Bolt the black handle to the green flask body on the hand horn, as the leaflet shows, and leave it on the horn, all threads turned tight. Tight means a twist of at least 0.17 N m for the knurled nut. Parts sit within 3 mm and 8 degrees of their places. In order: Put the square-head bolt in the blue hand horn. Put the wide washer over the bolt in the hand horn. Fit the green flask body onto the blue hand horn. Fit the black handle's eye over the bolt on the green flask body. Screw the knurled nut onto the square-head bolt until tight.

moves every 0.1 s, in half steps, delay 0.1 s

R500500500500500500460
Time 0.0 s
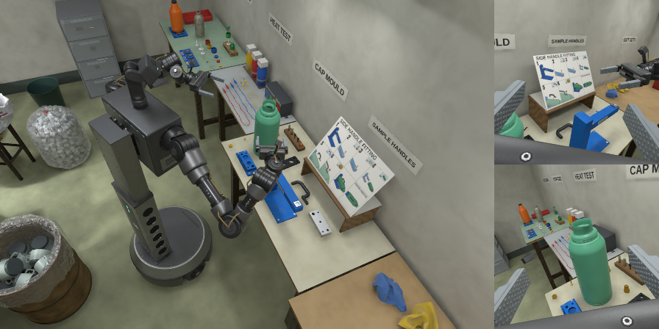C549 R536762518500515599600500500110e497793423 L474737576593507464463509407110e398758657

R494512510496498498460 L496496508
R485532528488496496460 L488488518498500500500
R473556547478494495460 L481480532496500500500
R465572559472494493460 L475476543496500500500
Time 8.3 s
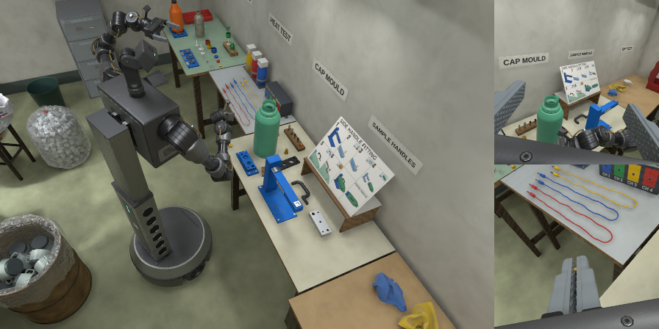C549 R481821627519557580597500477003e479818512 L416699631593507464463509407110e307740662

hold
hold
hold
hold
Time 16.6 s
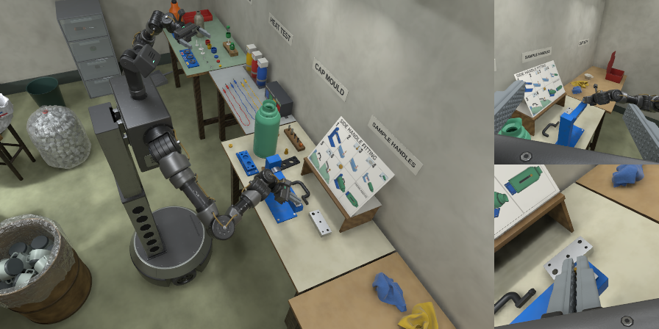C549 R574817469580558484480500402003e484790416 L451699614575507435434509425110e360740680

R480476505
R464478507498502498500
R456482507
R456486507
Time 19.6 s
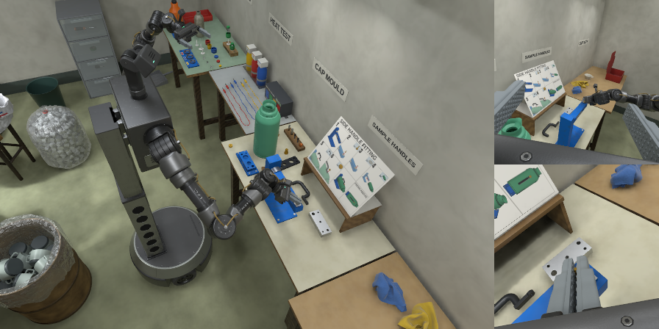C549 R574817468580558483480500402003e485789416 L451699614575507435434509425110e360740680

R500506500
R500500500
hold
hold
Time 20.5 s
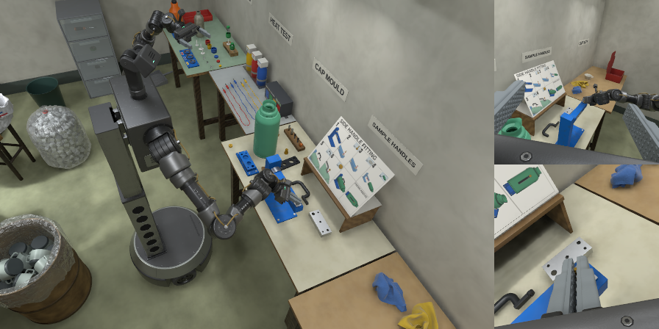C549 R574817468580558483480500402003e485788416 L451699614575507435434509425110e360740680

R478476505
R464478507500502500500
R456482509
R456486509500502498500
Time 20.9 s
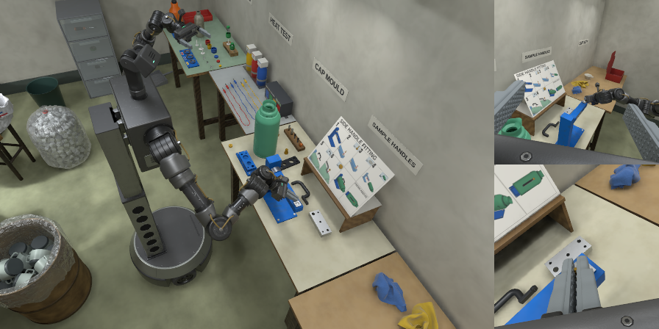C549 R569813470580558483479500402003e481796420 L451699614575508435434509425110e360740680

R462490507
R474492505
R486498502
hold
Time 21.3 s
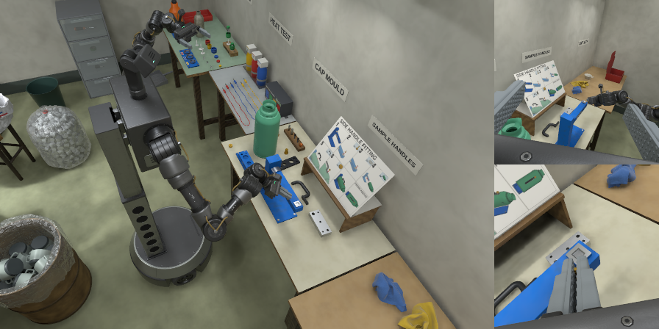C549 R562811471580557483479500402003e476803424 L451699614575507435434509425110e360740680

hold
hold
R518504498
R534510493
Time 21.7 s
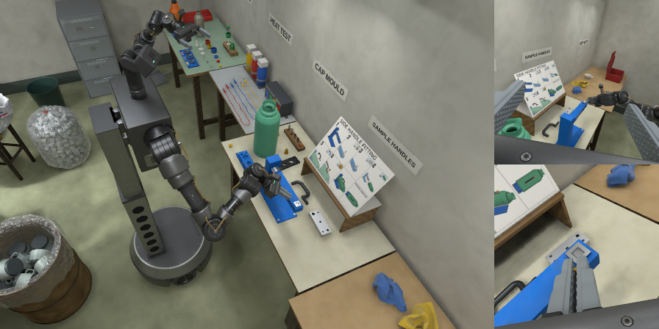C549 R562811471580557483479500402003e475803424 L451699614575507435434509425110e360740680

R546512491
R546516491502498502500
R540516491
R528516493
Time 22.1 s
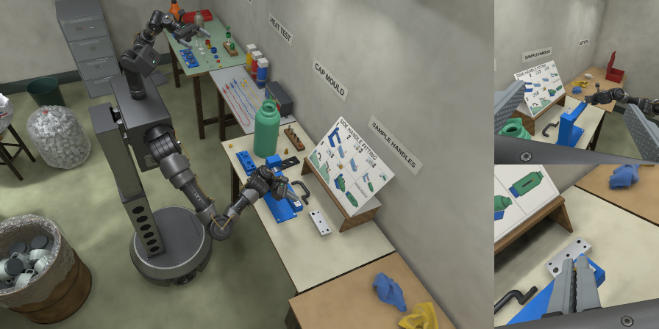C549 R571814469580558483479500402003e482795420 L451699614575508435434508425110e360740680

R514514494
R506510496
hold
R500502500
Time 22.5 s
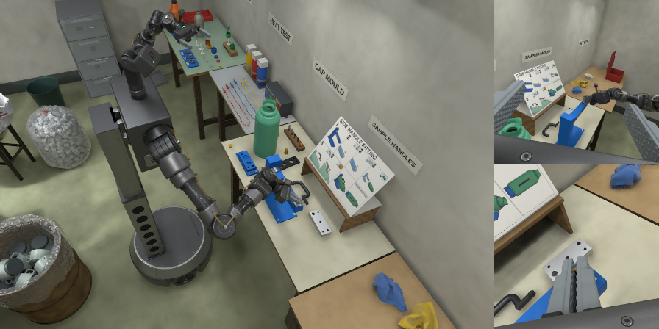C549 R574816468580558483479500402003e485789416 L451699614575507435434509425110e360740680

hold
hold
hold
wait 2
R498502502498500500500
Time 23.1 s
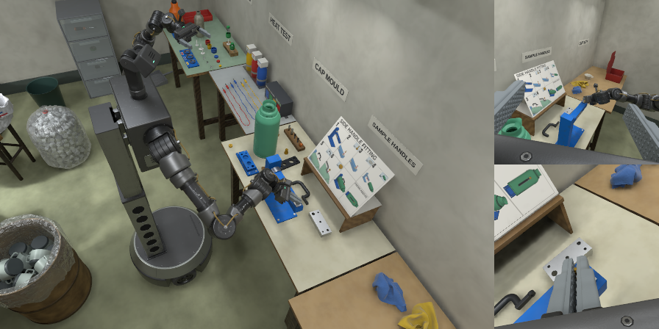C549 R574817468580558483479500402003e485789416 L451699614575507435434509425110e360740680

hold
R500502502
R500504500
R500506500
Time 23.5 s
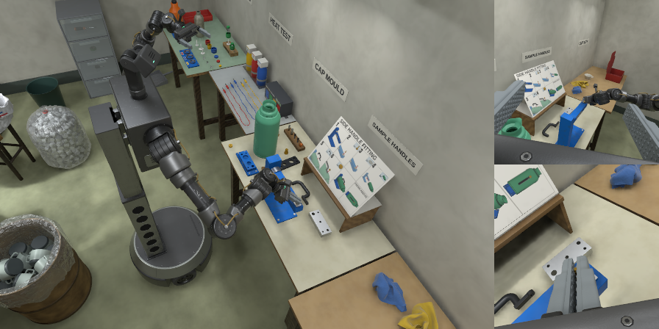C549 R574817469580558483479500402003e486788416 L451699614575507435434508425110e360740680

R500506500
R500506500
R500500500
hold
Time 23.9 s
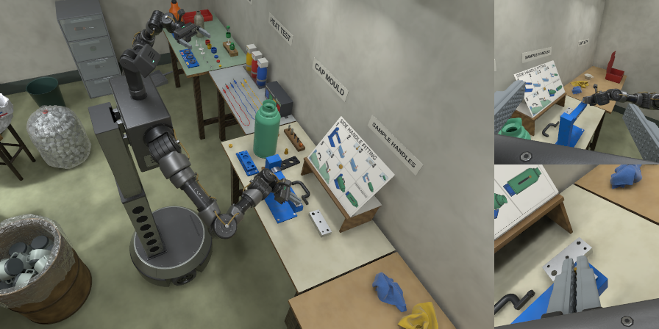C549 R574818468580557483479500402003e486787415 L451699614575507435434509425110e360740680

hold
hold
hold
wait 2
R500500498500508500500
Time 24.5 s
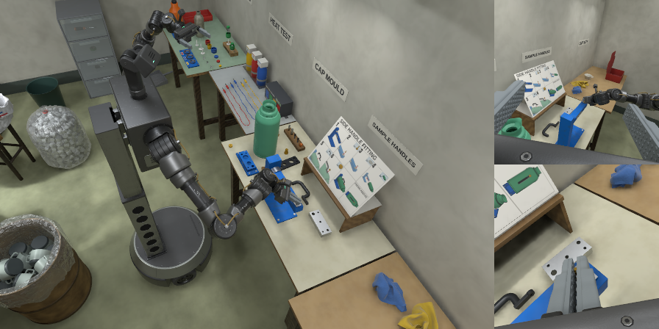C549 R574818469580558483479500402003e486788416 L451699614575507435434509425110e360740680

R498500498500518500500
R498498498500524500500
R500498500500526500500
R500500500500520500500
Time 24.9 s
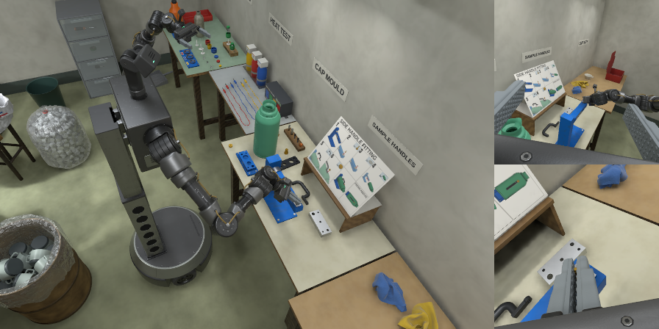C549 R574817468577558473467500406003e487790420 L451699614575507435434509425110e360740680

R500504500500512500500
R500504498
R500506498
R500500500500500500500
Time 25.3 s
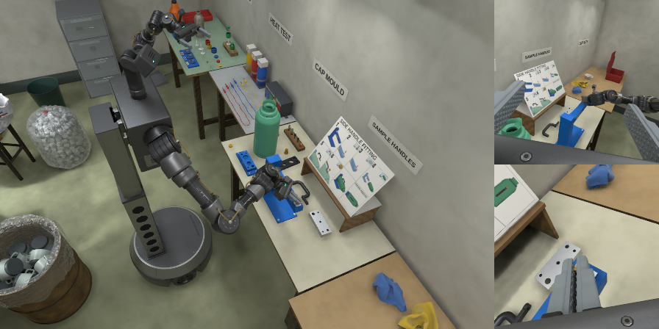C549 R574818468575557467460500408003e489792424 L451699614575507435434509425110e360740680

hold
hold
R500500498
hold
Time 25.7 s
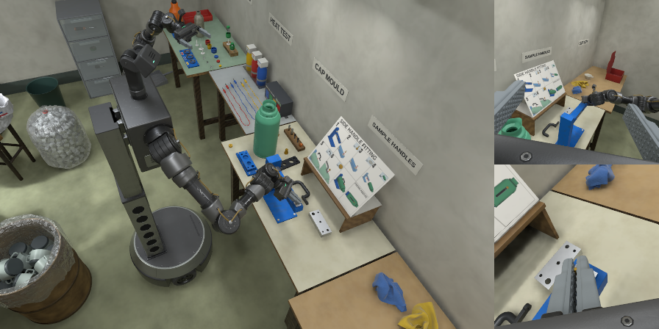C549 R574818468575557467460500408003e489792424 L451699614575508435434508425110e360740680

hold
R500500498
R502498498
R502498498
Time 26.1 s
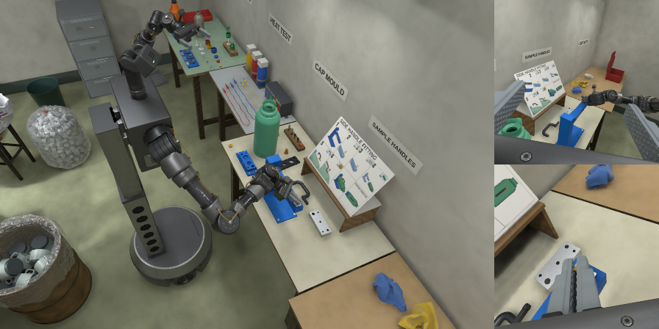C549 R574818468575557467460500408003e489792424 L451699614575507435434508425110e360740680

hold
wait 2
R502500500
hold
R500502500
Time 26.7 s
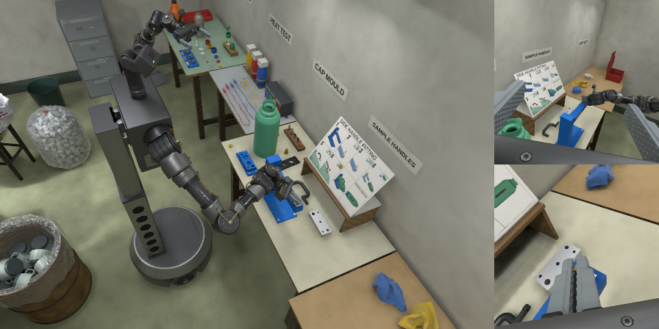C549 R574817468575557467460500408003e489792424 L451699614575507435434509425110e360740680

R500504500
R500504500
R500504500
R500506498
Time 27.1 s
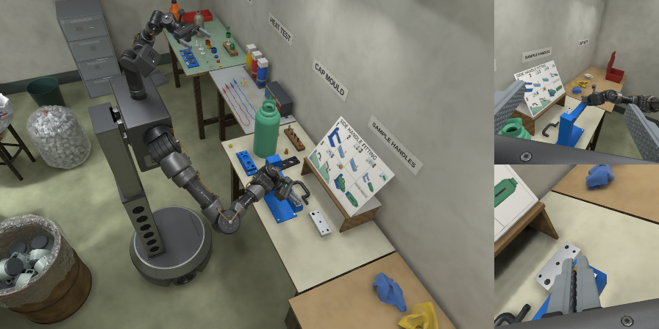C549 R574818468575557467460500408003e489791424 L451699614575507435434509425110e360740680

hold
R500504500
R500504500498500500500
hold
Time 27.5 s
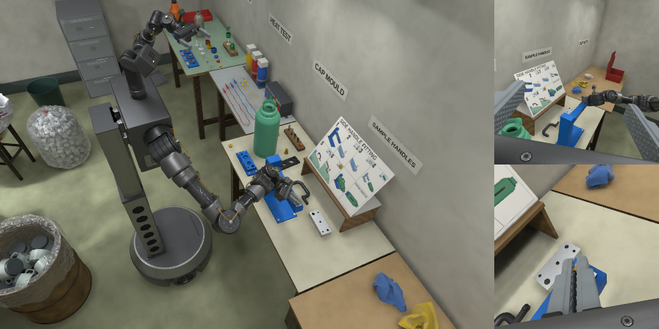C549 R574819468575557467460500408003e489791423 L451699614575507435434509425110e360740680

hold
R502500500500500500500
hold
hold
hold
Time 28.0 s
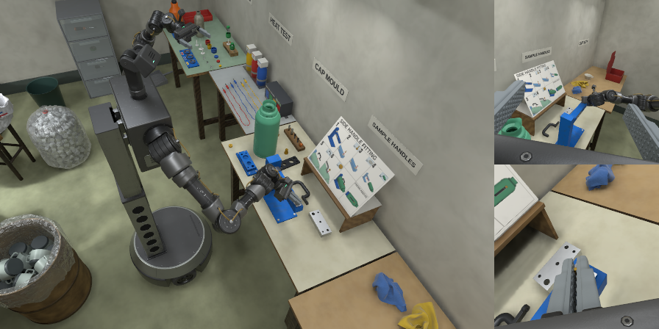C549 R574819468575557467460500408003e490790423 L451699614575507435434509425110e360740680

R500500500500500500515
hold
hold
hold
hold
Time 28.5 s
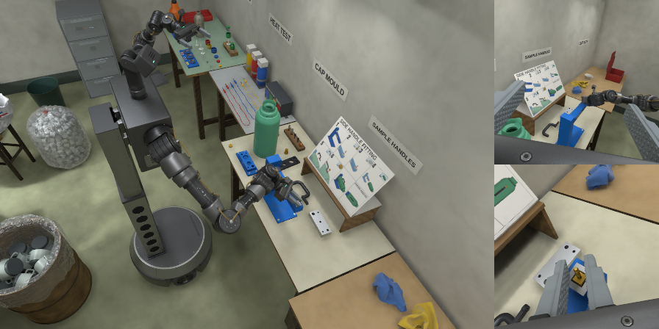C549 R574819468575557467460500408018e490790423 L451699614575507435434509425110e360740680

hold
R486478506500500500516
R470456515
R457436531500496502500
R455428547502494502500
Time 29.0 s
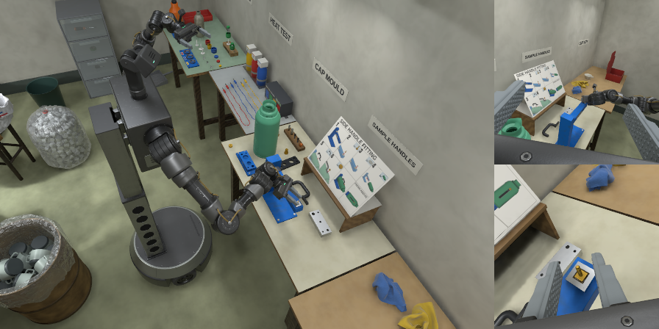C549 R572814469575557467460500408034e488794425 L451699614575508435434508425110e360740680

R466444577502488502500
R483468602502482504500
R491482618502476506500
R491488618502476506500
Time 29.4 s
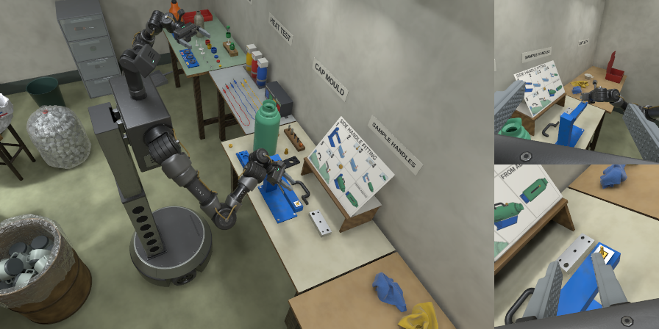C549 R564803484576559475468501405034e486804441 L451699614575507435434509425110e360740680

R483488618502474506500
R475488617502474506500
R467490615502472506500
R463494611500472508500
